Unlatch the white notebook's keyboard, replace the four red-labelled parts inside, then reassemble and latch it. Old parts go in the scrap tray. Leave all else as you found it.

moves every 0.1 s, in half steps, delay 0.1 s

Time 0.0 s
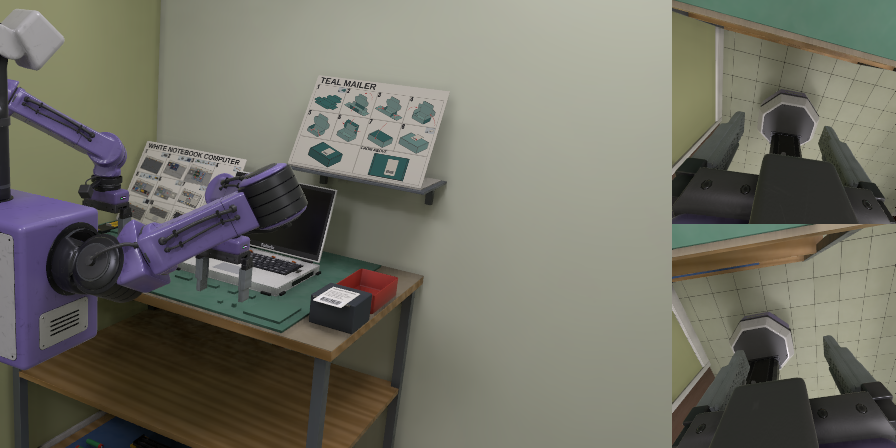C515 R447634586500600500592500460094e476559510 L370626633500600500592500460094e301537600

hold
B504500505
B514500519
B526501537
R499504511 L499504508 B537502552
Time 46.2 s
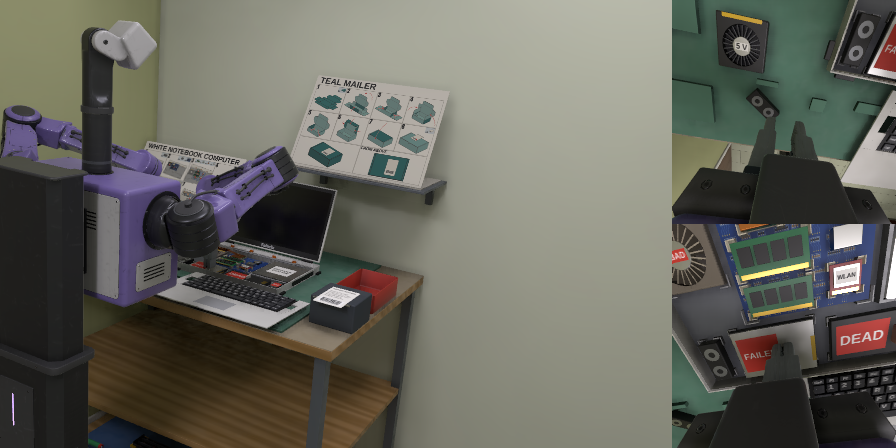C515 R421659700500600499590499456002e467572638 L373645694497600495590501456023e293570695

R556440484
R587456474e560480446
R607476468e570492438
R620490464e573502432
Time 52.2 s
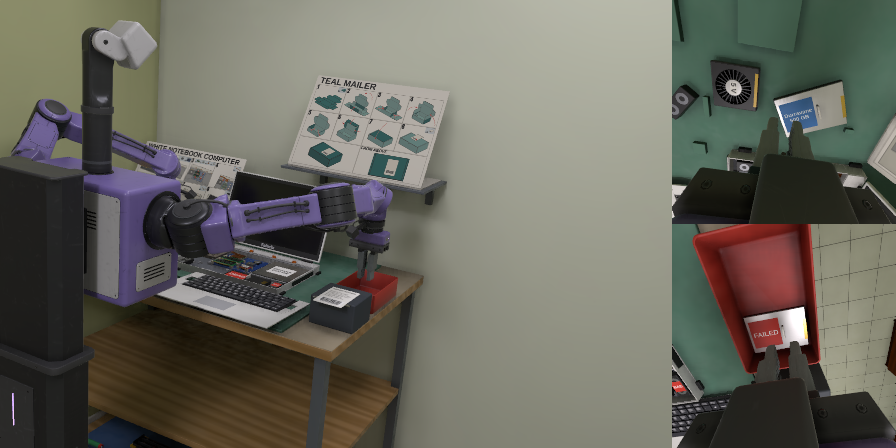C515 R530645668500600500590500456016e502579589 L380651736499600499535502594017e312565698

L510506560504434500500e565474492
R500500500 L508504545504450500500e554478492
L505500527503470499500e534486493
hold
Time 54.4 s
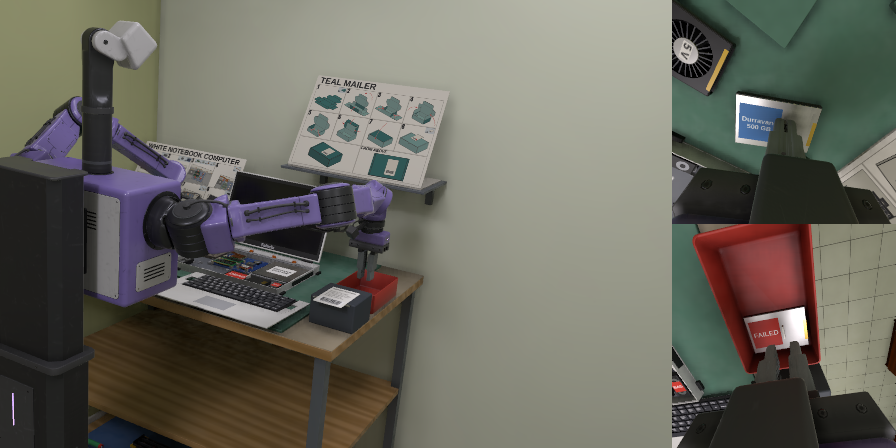C515 R530645668500600500590500456016e502579589 L382660745500600500501500600002e328562697

hold
hold
L500482500e507484490
L502462496500504500500e508472482
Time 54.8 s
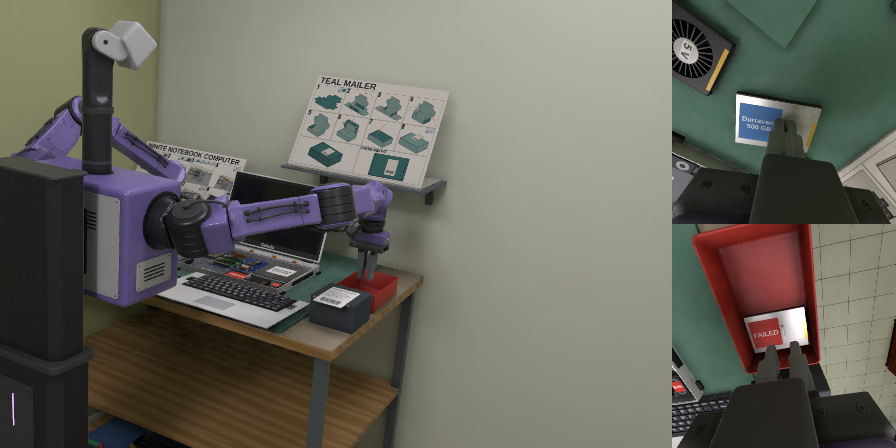C515 R530645668500600500590500456016e502579589 L382660745500600500500500600002e329561697

L516452485500522500500
L529460465500542500500
L543478449500562500500
L550490444500572500500
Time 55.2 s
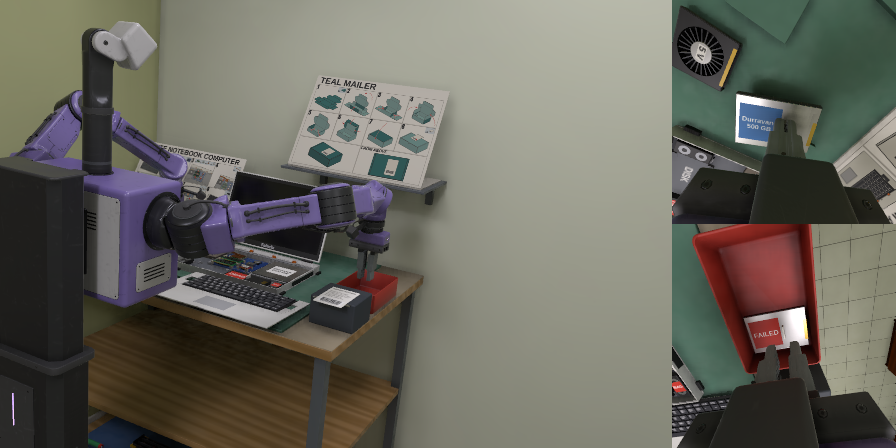C515 R530645668500600500590500456016e502580589 L385654742500600500512500599002e330557694

L552500440499578502500e508502501
L554502439499578502500e509508504
L554502439500578500500e511510505
L554502439500578500500e514510504
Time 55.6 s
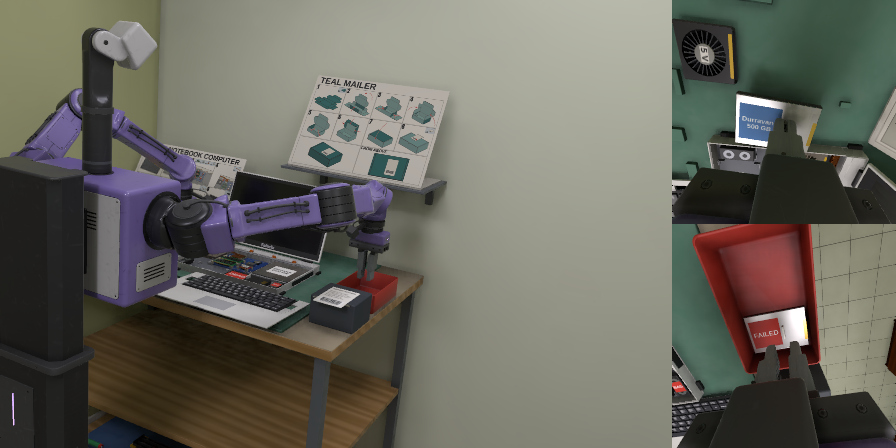C515 R530645668500600500590500456016e502579589 L394653732500600500555500583002e332556694

L554500439500578500500
L552500438500578500500
L552500438500578500500
L552500438500578500500e522518505
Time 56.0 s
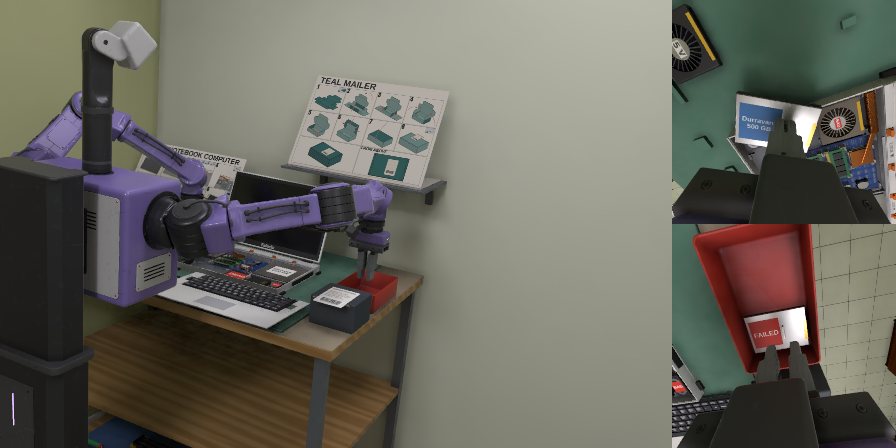C515 R530645668500600500590500456016e502579589 L405653720500600501591500542002e336558694

L554500439498578499500
L553500441498578499500
L553500441500578500500
L551500442500576500500e532520502
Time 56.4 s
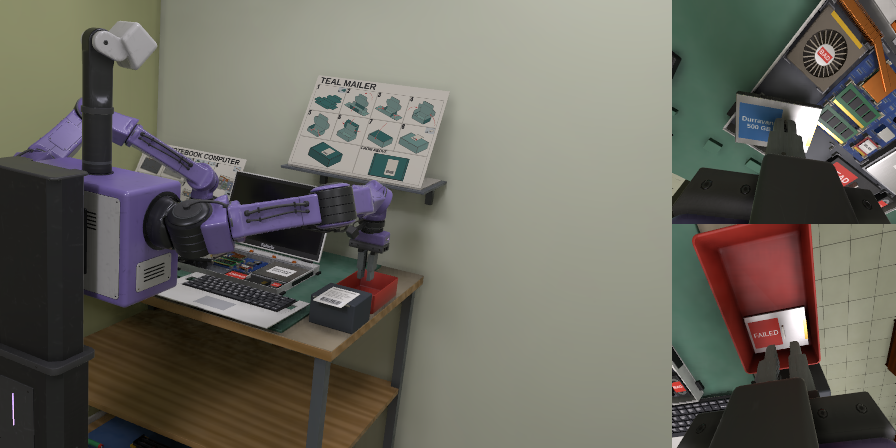C515 R530645668500600500590500456016e502579589 L414653709500600500600500495002e341561694

L543500449500564500500e528520502
L533498462500548500500e521518503
L518498480500528500500e513508500
Le506504501
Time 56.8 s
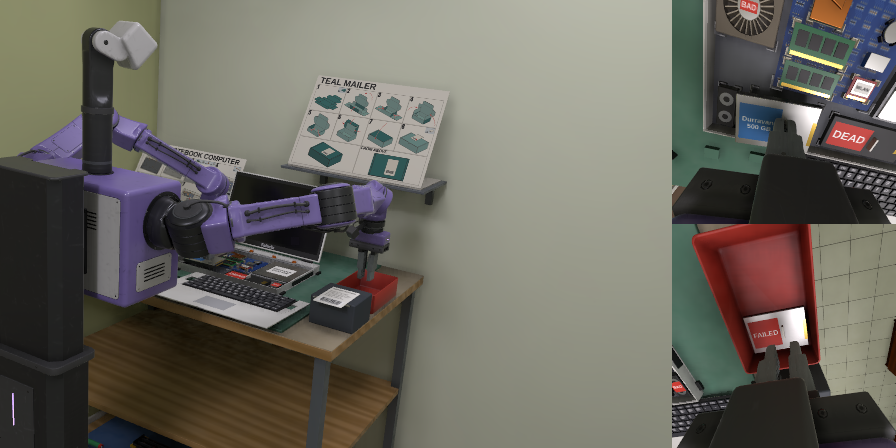C515 R530645668500600500590500456016e502579589 L421653701500600500592500461002e344564695

L501500498
hold
hold
L500510500
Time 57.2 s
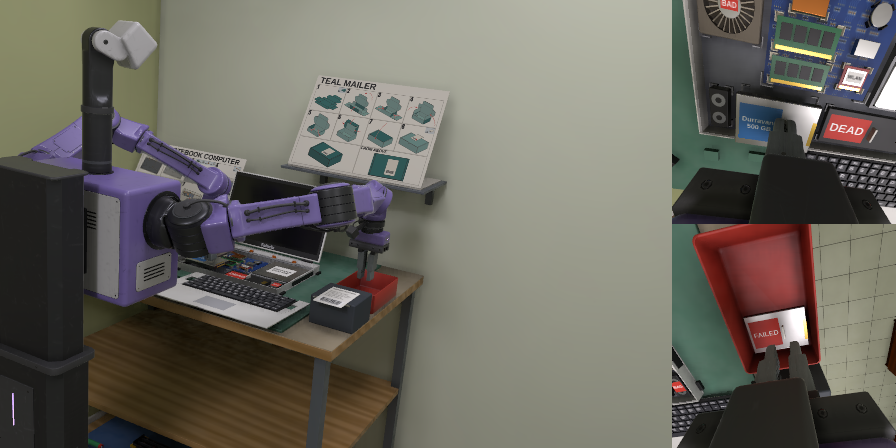C515 R530645668500600500590500456016e502579589 L422653700500600500590500456002e345565695

L500520500
L497526501
L499522502
L498520499
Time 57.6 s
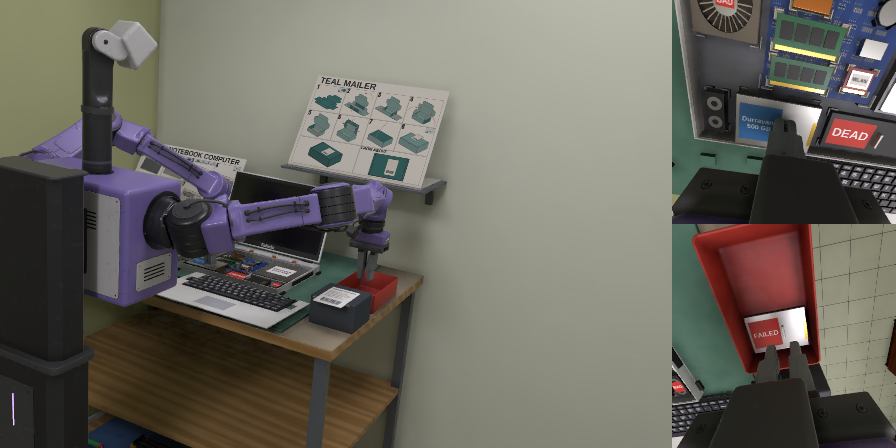C515 R530645668500600500590500456016e502579589 L422657700500600500590500456002e346566695

L498516499500500500514
L498512499
L500506500
hold
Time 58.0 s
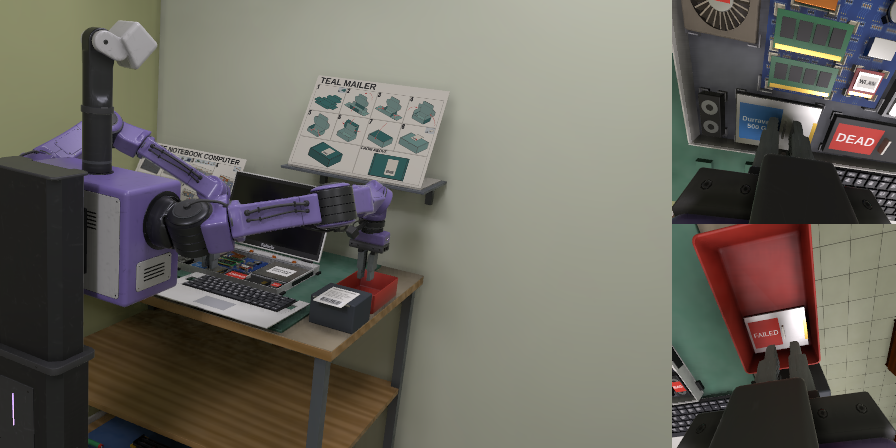C515 R530645668500600500590500456016e502579589 L422660700500600500590500456016e346567695

hold
hold
L500482500
L501464503503500499500
L512454523509500495500e492482494
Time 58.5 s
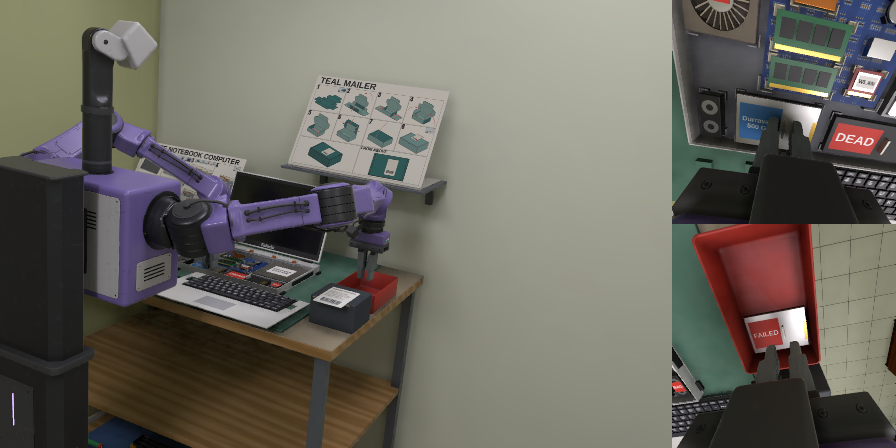C515 R530645668500600500590500456016e502579589 L422657700500600501590500456016e346566695

L522460543518500490525e496486494
L534472566528500486500e503490493
L539484579533500484500e513492491
L542492585536500483500e519498491
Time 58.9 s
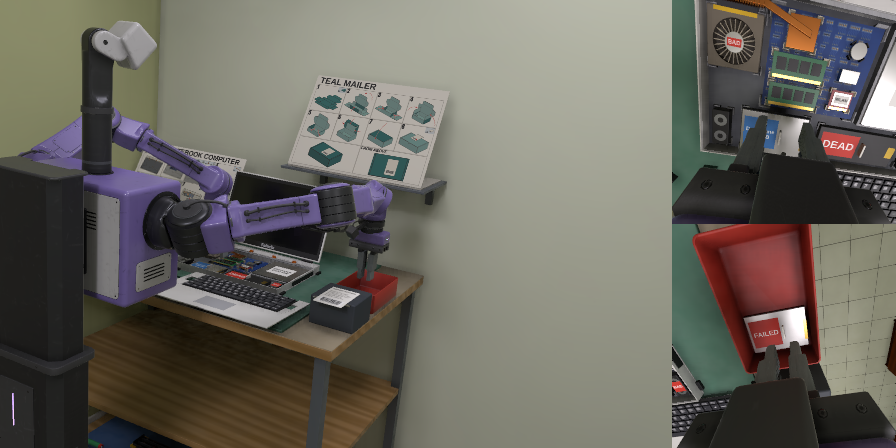C515 R530645668500600500590500456016e502579589 L427652710507599515590500456041e346564694

L543494588537500482500e521500492
L544494586537500482500e521502492
L543492583537500482500e524504491
L535494569531500485500e521506492
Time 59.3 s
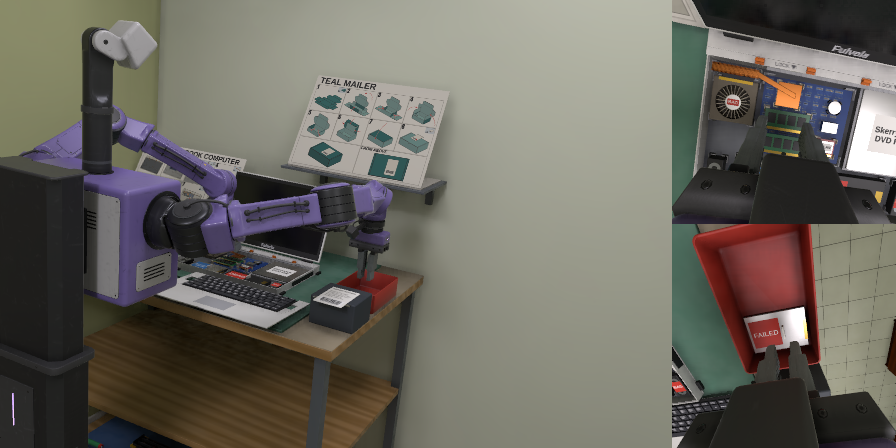C515 R530645668500600500590500456016e502579589 L434651724516593533590500456041e349564693

L525496551523500488500
L515498529514500493500
hold
L501498503
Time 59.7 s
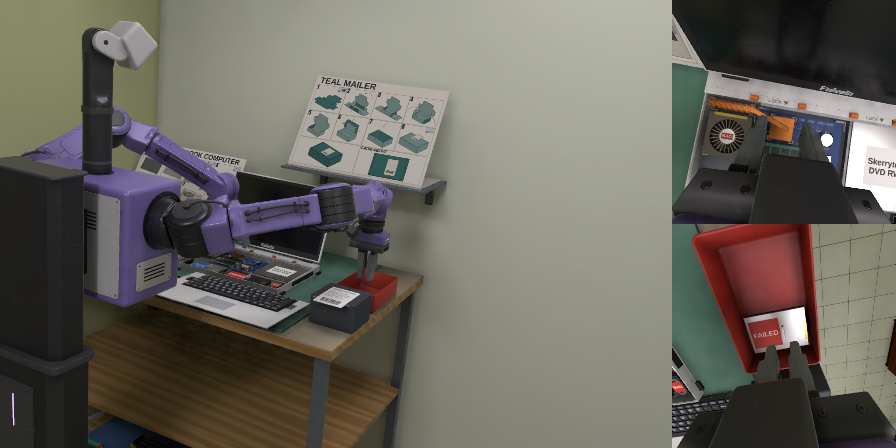C515 R530645668500600500590500456016e502579589 L438650732521587545590501456041e353565691

L499498502501500498500
hold
hold
L498512499
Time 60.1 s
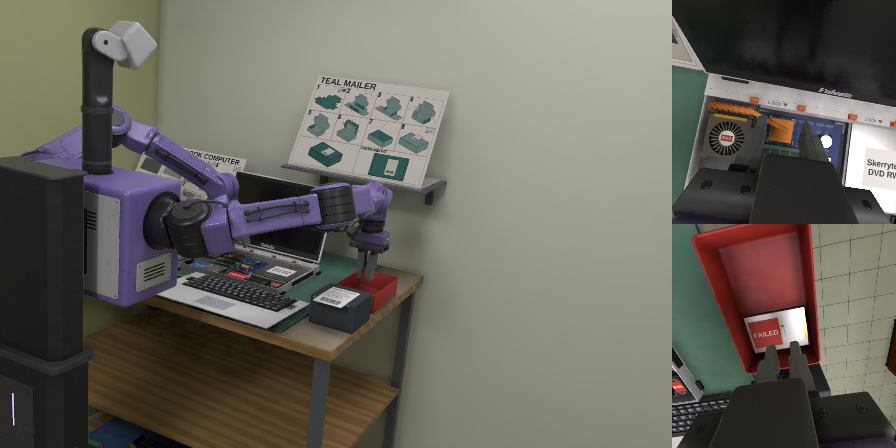C515 R530645668500600500590500456016e502579589 L438650732522586545590500456041e353565691

L498524499498500499500
L498536499
L499538502
L500534500
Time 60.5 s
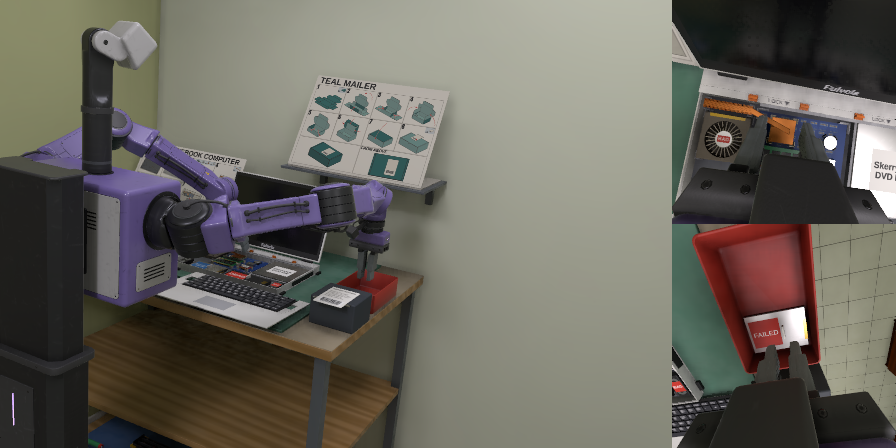C515 R530645668500600500590500456016e502579589 L438654732522587545590500456041e353566692

L501524498
L500512500
L500504500
hold
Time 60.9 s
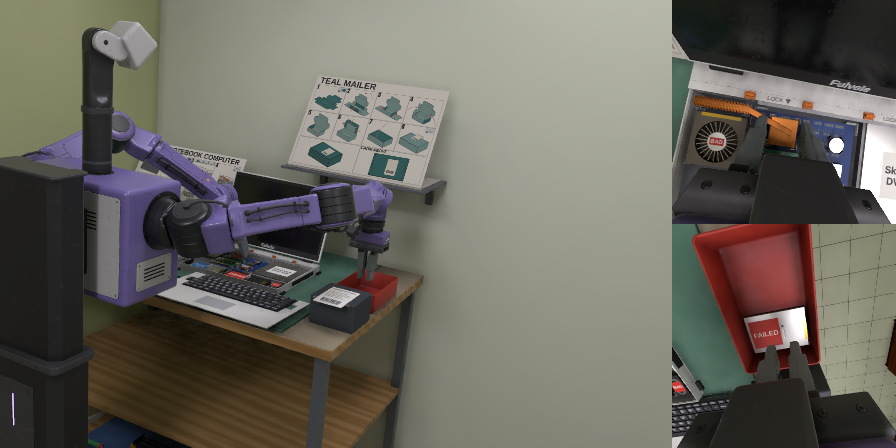C515 R530645668500600500590500456016e502579589 L438658732522587545590500456041e355568692

L500500500500500500460
hold
hold
L498500499
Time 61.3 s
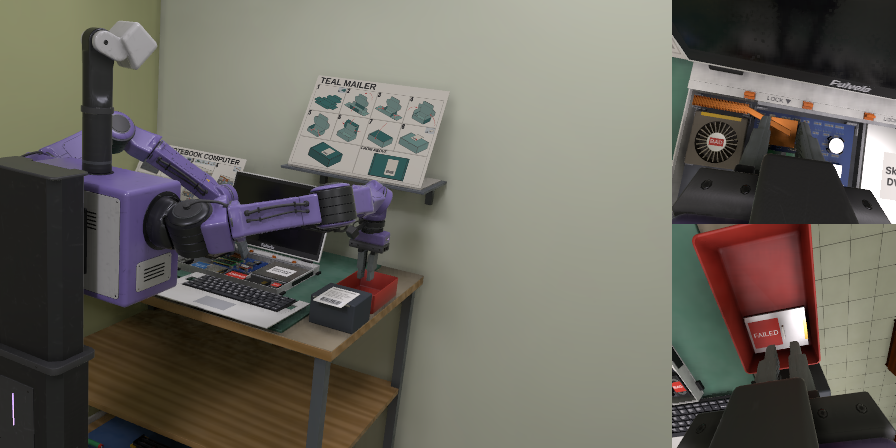C515 R530645668500600500590500456016e502579589 L438658732522587545590500456034e355568692

hold
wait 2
R480500511502492501500 L499480502e492496503
R458502525505484502540 L495458502e481484502
R427504544510472502540 L474432514e458466505
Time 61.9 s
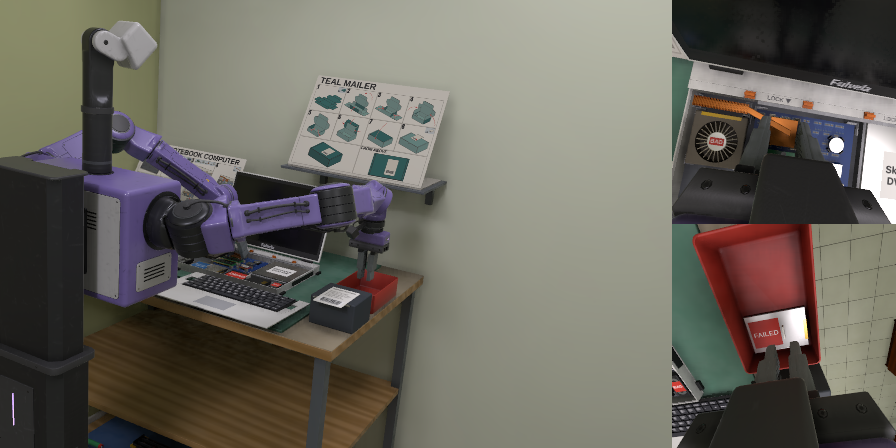C515 R529646669500600500591501458016e502579590 L438657732522587545590500456034e354567692

R406504556514464504540e498506514 L446420526e435456508
R393504566515458505518e497506521 L423418539e414454509
R387504569516458507500e496506529 L409422546e404460509
R387506569516458507500e493504534 L403424548e400466507
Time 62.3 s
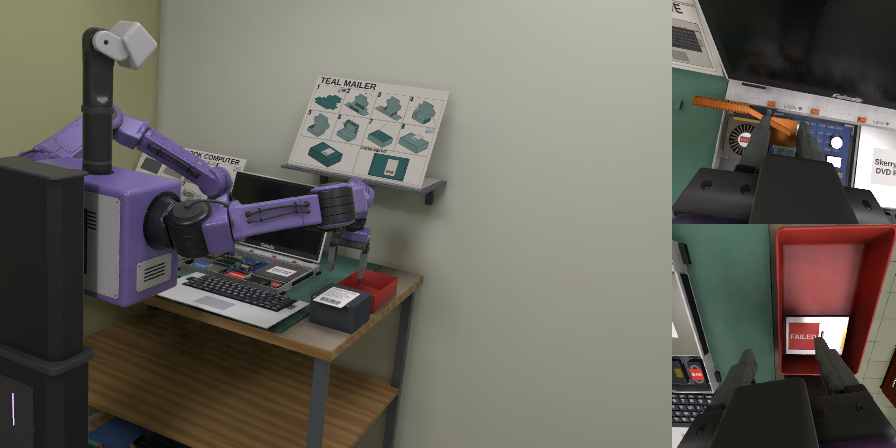C515 R512646679496600508598505479073e502580593 L429643737523586545590499456034e340559694

R387506569516458507500e492504538 L403426548e400472503
R388506568517456506500e489506543 L403426548e402480499
R388504568517456506500e487508549 L406430547
R386506567517456506500e483506552 L420442540
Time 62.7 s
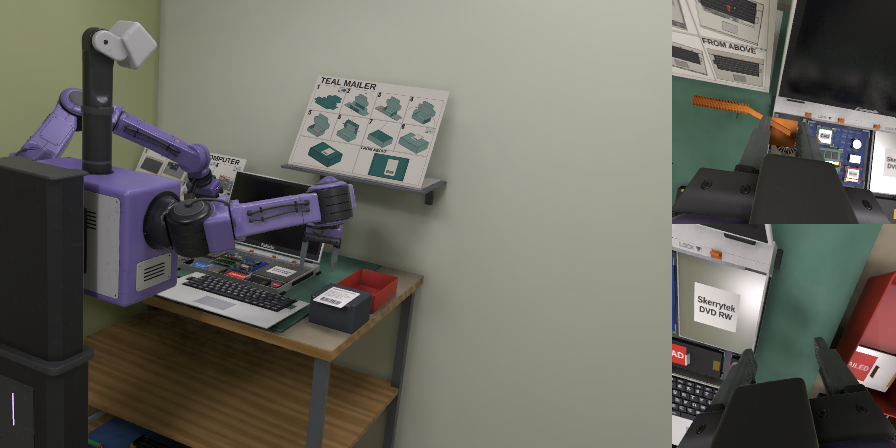C515 R495647690490598514600509503073e500580599 L414631745523586545590499456034e326556694

R386504567517456506500e481512555 L439456532
R388506568517458506500 L465474519
R388506568516458507500
R388506568516458507500
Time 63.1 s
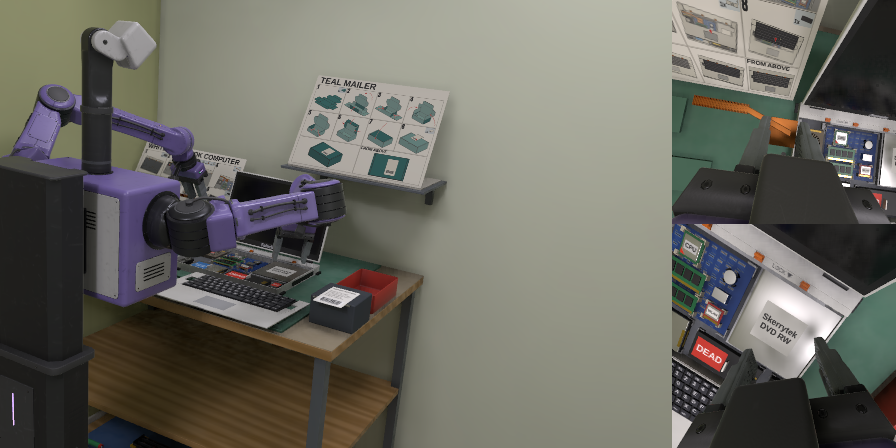C515 R472648703482596521594511533073e496583611 L402622751523587544590499456034e315555693

R386504567515456505500e463522567
R386504567517456506500e459526565
R386504567517456506500e454530567
R387504565516458507500e448530566
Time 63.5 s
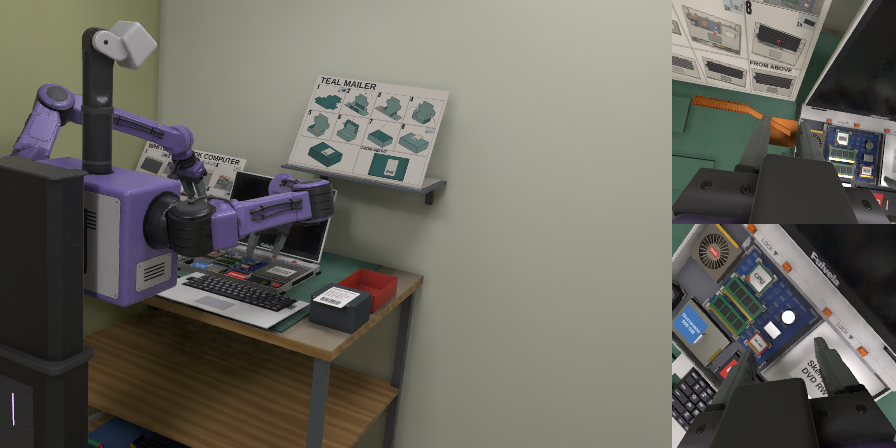C515 R452650715472593523581510558073e488587624 L402622751522587545590500456034e315555693

R387504565517458506500e440530569
R387506565517458506500e431534570
R389504566517458506500e423534568
R392508563517458506500e416538563 Le500496500
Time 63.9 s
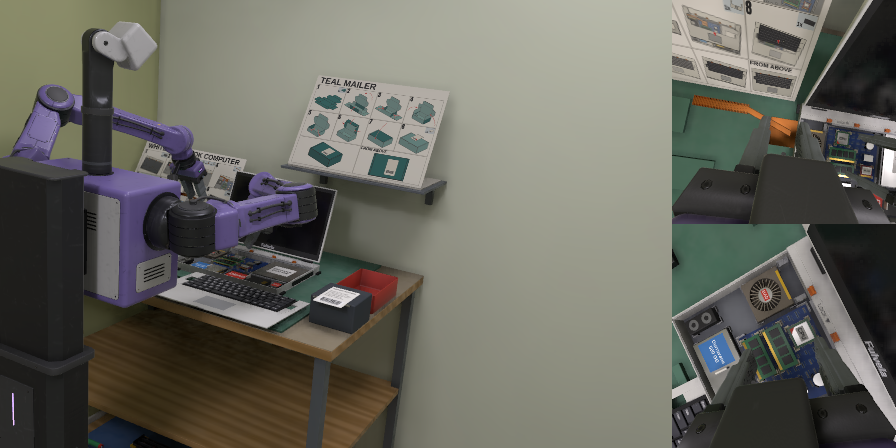C515 R432650727463590523562506578073e476592636 L402622751522587545590500456034e315555693

R402512556515462505500e413538557
R432528537512474503500
R465542519
R490544507
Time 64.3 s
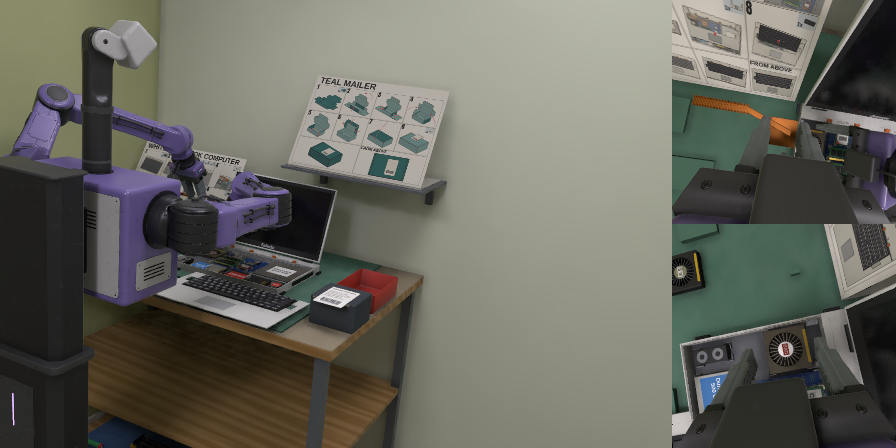C515 R417653735456587521545501589073e465597643 L402622751522587545590499456034e315554693

R499534502
R502518501
hold
hold
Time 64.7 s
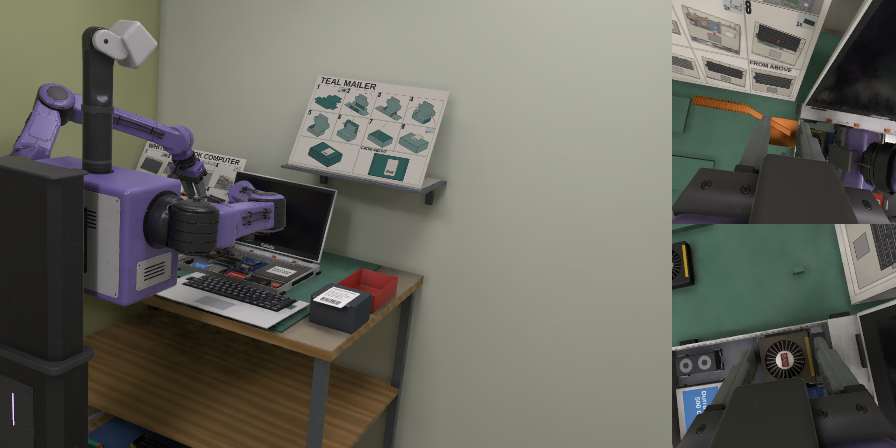C515 R416659736455587522544500590073e463600644 L402622751522587545590500456034e315554693

R500500500500500500460
R500500500500500500460
R500500500500500500460
R500500500500500500490
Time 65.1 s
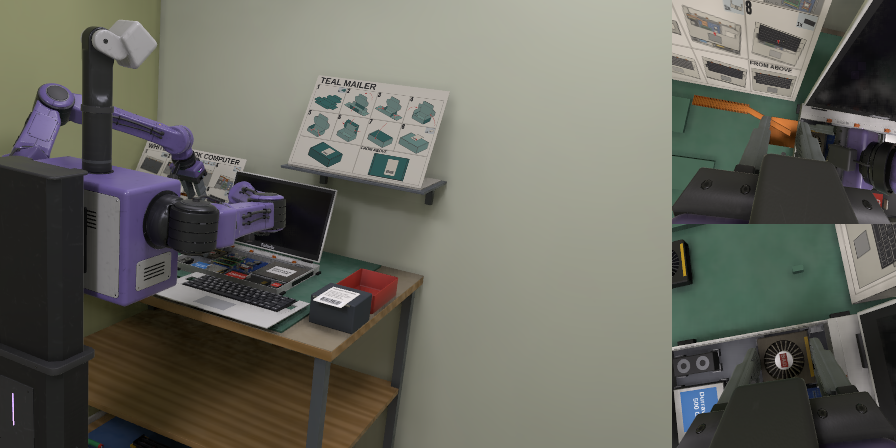C515 R416659736455587522544500590063e463601644 L402622751522587545590500456034e315554693

R500500500500500500490
R500500500500500500490
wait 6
R501502498
hold
hold
hold
R501480498
R505458498500502500500
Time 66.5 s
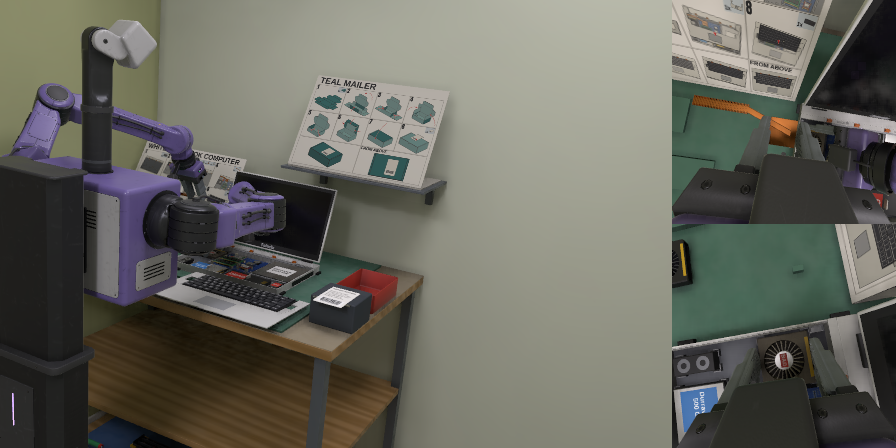C515 R416659736455587522544500590063e464601644 L402622751522587545590499456034e315554693

R530440487500514500500
R559442476500530500500e570462462 L499498497
R594458464499546502500
R614476457499554502500
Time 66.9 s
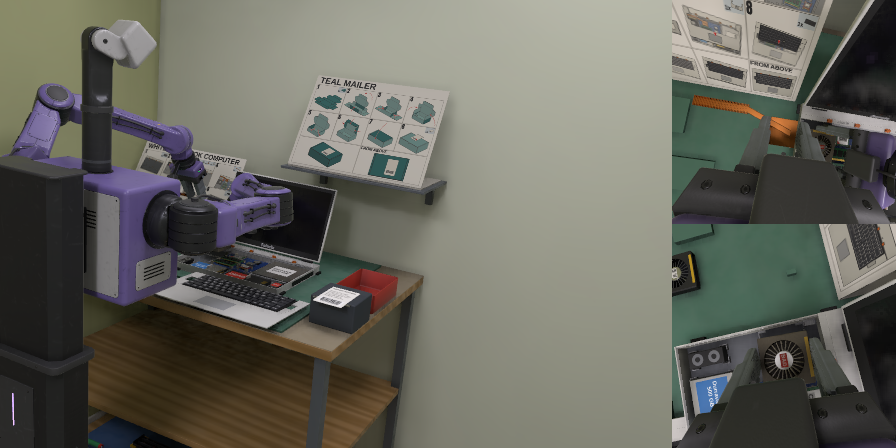C515 R420651734458587526551499586063e470595641 L401622751522587545590499456034e315554693

R626490454499558502500
R627494452498560499500e575462418
R628494451498562499500e565468420
R626494450498562499500
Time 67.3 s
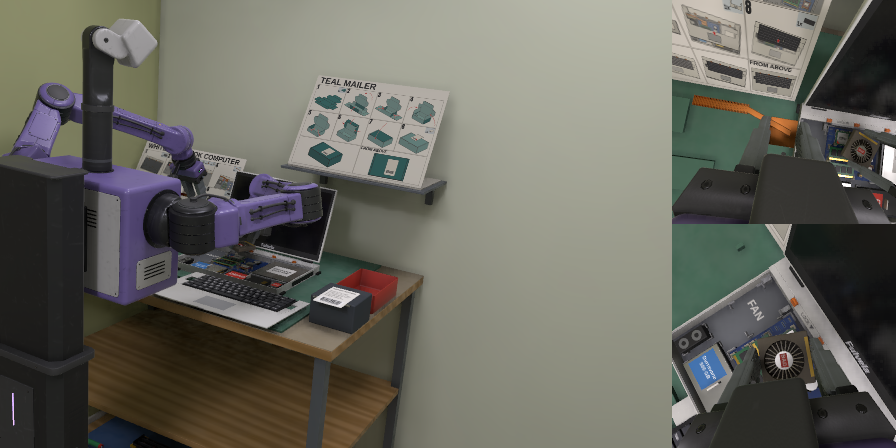C515 R441648726468586539578500563063e486588627 L402623751522587545590500456034e315554693

R628492451500562500500
R629494449500562500500
R629494449500562500500e532480429
R629494449498562499500e527486431
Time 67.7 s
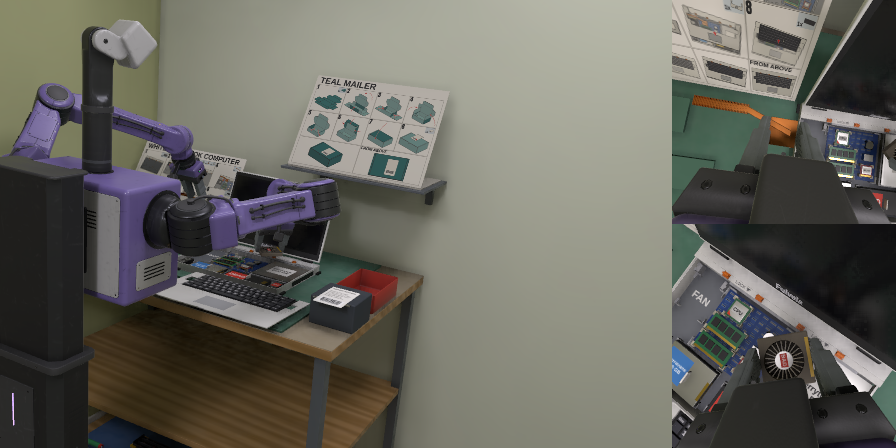C515 R464647718485586548596500529063e495582612 L402622751522587545590500456034e315554693

R630494447498562499500e522488437
R631494448498562499500e518488442
R630494445498562499500e515492448
R627494448498560499500e513496453
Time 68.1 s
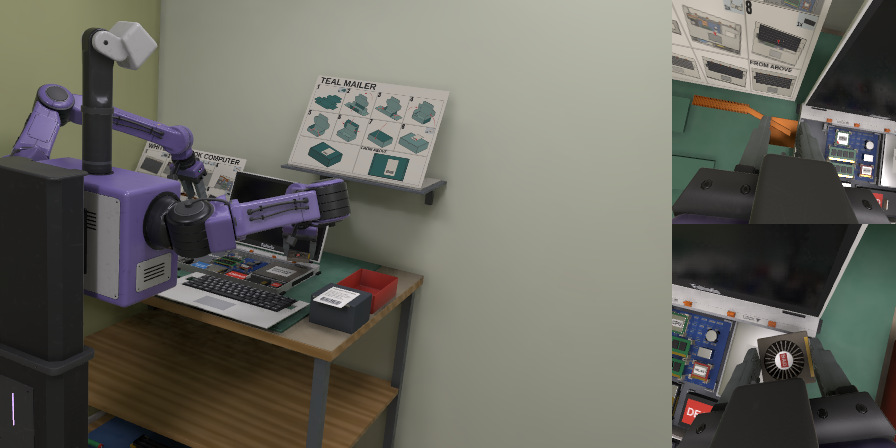C515 R487646708504587550600501491063e500580600 L402622751522587545590499456034e315555693

R608494455499550497500
R581496467499538497500
R547498480499522497500
R521498492
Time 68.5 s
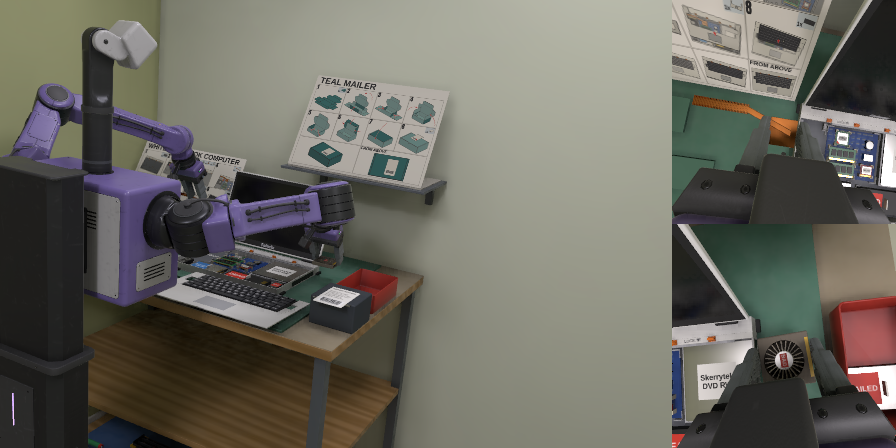C515 R506645700519587546592500461063e501579593 L402622751522587545590500456034e315555693

R505498498500504500500
hold
hold
R519500491
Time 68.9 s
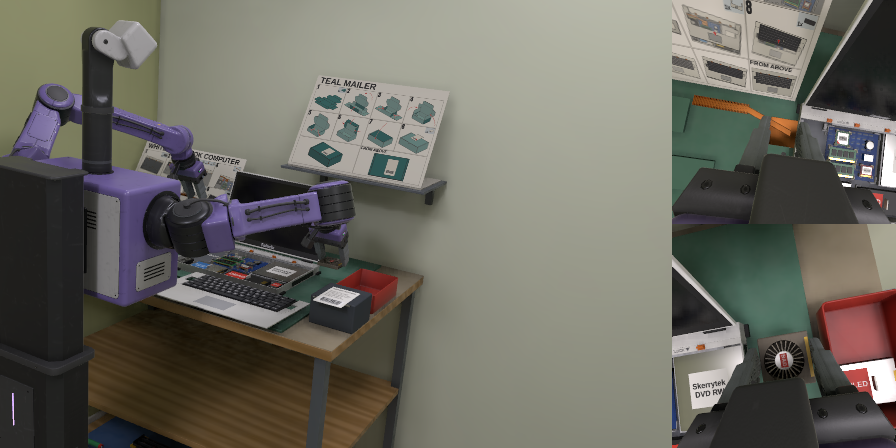C515 R509645699522587545590500456063e501579592 L402622751522587545590500456034e315555693

R541500482
R574500468
R598498459
R612500452e510528454
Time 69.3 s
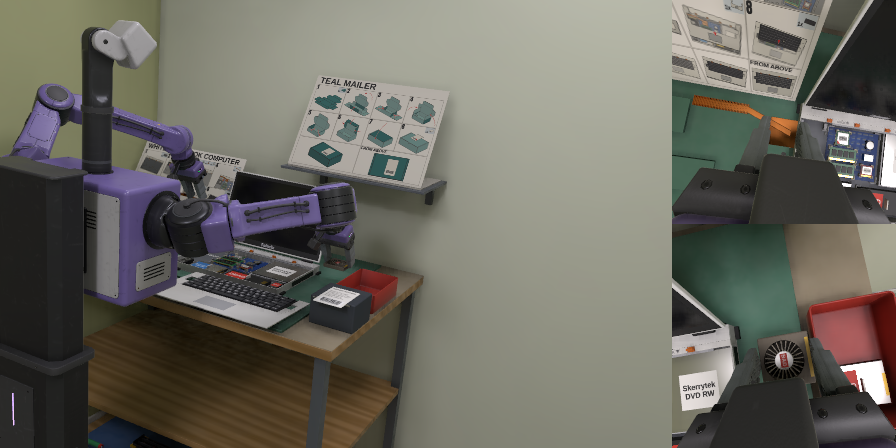C515 R515645696522587545590500456063e502580589 L402622751522587545590499456034e315555693

R610506451e508528462
R583530463
R549552479
R519570491
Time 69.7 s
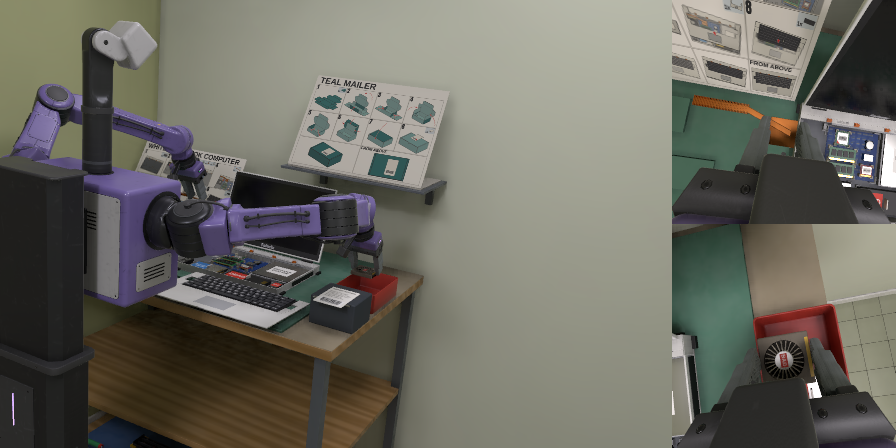C515 R535648688521587545590500456063e504585583 L402622751522587545590500456034e315555693

R505570498
R498558499
R498540499500500500510
R500522500
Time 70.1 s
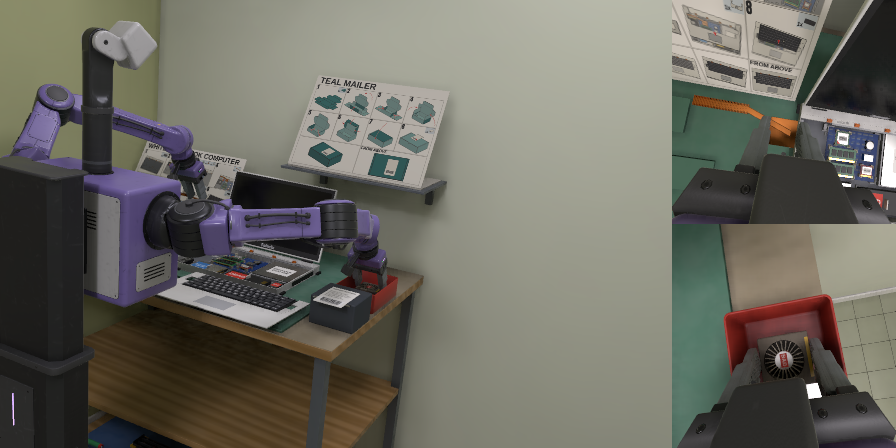C515 R536659687522587545590500456064e504587585 L402622751522587545590500456034e315555693

R500510500
hold
hold
hold
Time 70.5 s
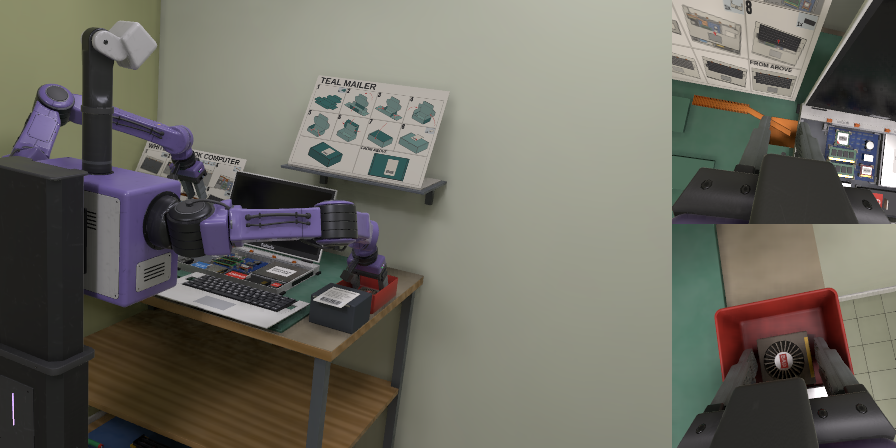C515 R536661687522587545590500456073e504588586 L402622751522587545590500456034e315555693

R498478499 L494488513
R498454499 L487474529
R493420501 L473454554
R478404505501496498500e498480479 L465442567
R441424513500484500500e499486484 L466442566
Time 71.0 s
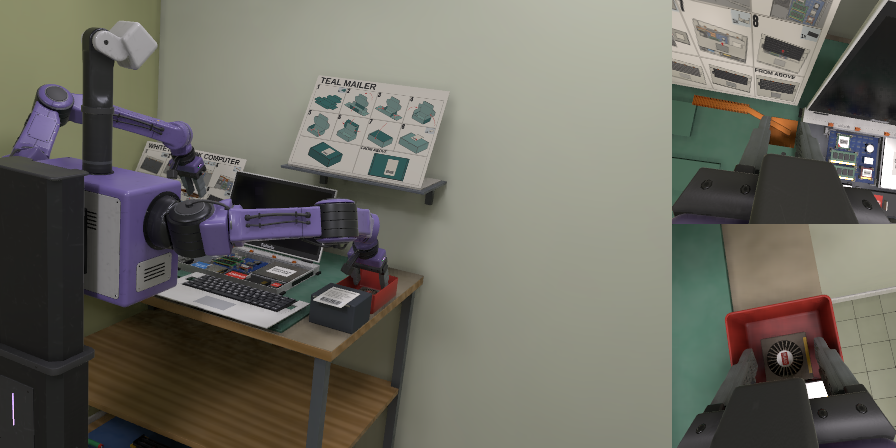C515 R536655687522587545590500456073e504586584 L400619756522587544590500456034e314555693

R403460520500474500500e500492491 L475456550
R378492526500468500500e499494502 L487474529
R369502528500466500500e499494508
R367506527500464500500
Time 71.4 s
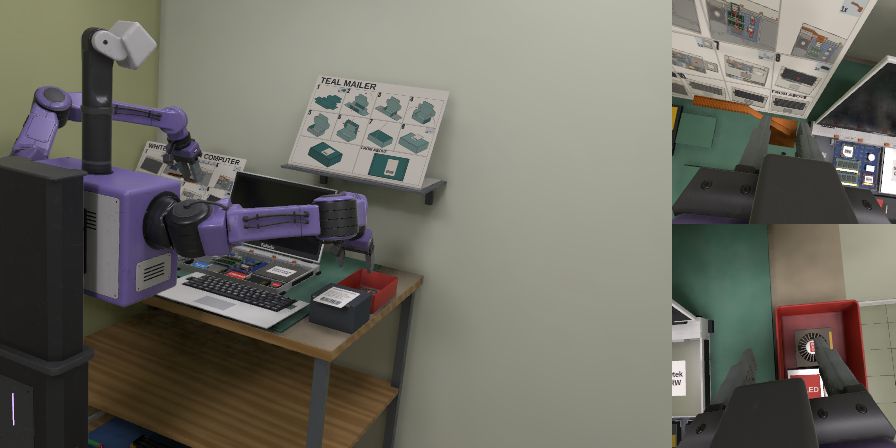C515 R522645690516587547595500468073e504584582 L395610765522587544590499456034e313556694

R365506526499464502500
R367506527499464502500
R367506527499464502500
R367506527500466500500e493490541
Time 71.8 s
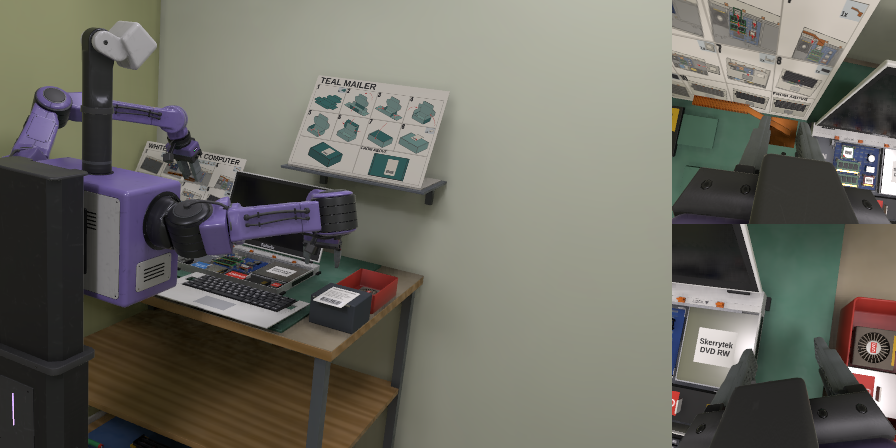C515 R498646695506587549599500489073e503582586 L395610766522587545590500456034e313556694

R366506525500466500500e491494544
R366506525502466501500e488494551
R366504525501464503500e484496559
R368506525499464502500
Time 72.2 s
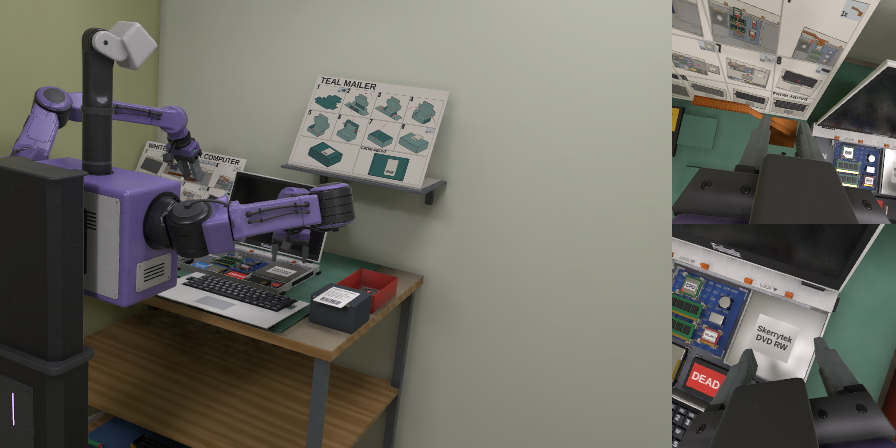C515 R474647700495587550599499510073e501580595 L395610766522587545590500456034e313557694

R366506525500464500500
R366506525500466500500
R367504523502466501500e465498572
R368504524501466503500e463506571
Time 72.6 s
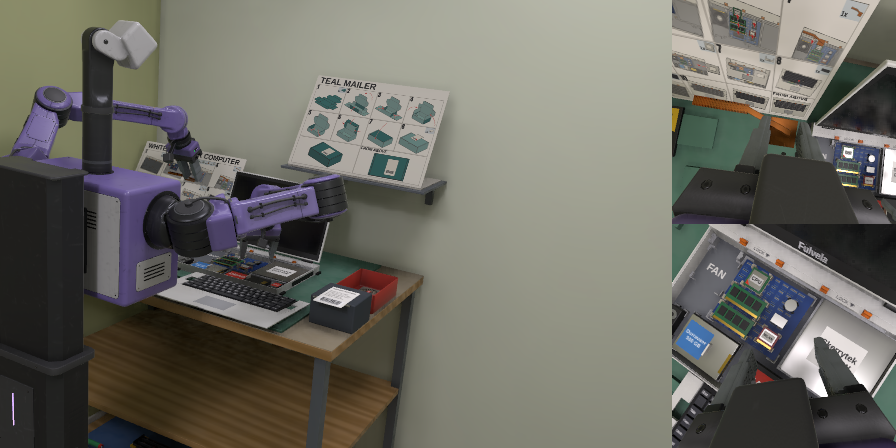C515 R451649705485587547595500532073e497578607 L395610766522587545590500456034e313556694

R368504524502464501500e458510573 L500498500
R368504524500464500500e450508576
R367504523500466500500e446514574
R368504524500466500500
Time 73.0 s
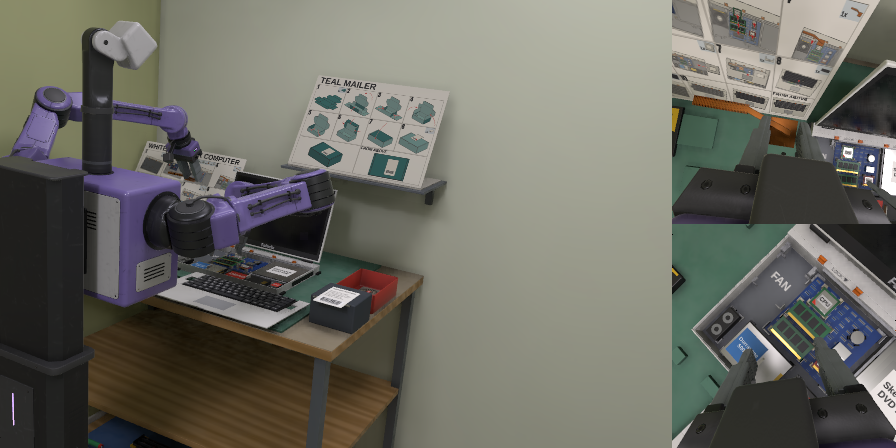C515 R427649709475587543586500551073e489579620 L395610766522587545590500456034e313556694

R369504522502466501500
R369504522502466501500
R369506522501466503500e424528566
R368504524499466502500e419536562
